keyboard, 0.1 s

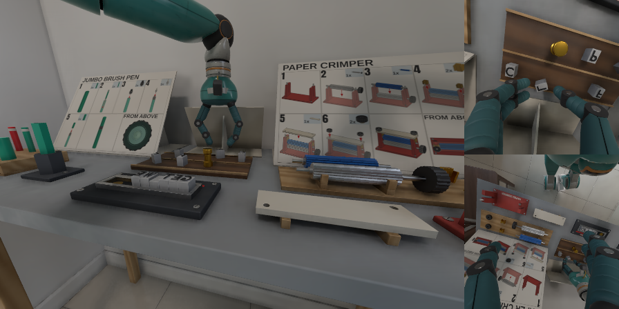R 156 -197 158, 0 100 0, -99 0 -13, 126, tips 0 -75 146, 12 74 147, -12 74 147. L -32 66 402, 0 100 0, -100 0 0, 37, tips 0 28 146, 12 -26 147, -12 -27 146. Base. Camera 926, 0 26 97, 100 0 0

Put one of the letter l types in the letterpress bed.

L> f3 x4 thumb 0 -4 1 index 0 4 0 middle 0 5 0
